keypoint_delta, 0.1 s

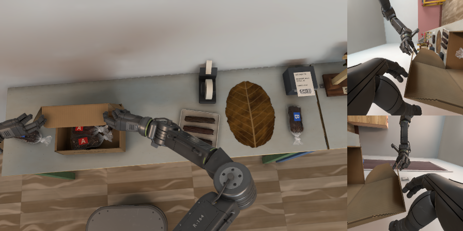R -207 976 275, -52 50 69, -84 -43 -32, 56, tips 13 6 105, 20 75 105, 5 73 105, -8 34 55, -18 33 50. L -482 977 261, 45 50 74, -87 43 24, 56, tips 13 -5 104, 21 -75 105, 5 -74 105, -9 -34 56, -18 -32 51. Base. Camera 1231, -1 96 26, 100 1 0

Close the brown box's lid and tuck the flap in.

R500501500497498499504502502t500500500i500495500m500500500r500500501l500500500 L500501501504498499496502502t499499500i500507501m500500500r500500500l501500501 B500500500
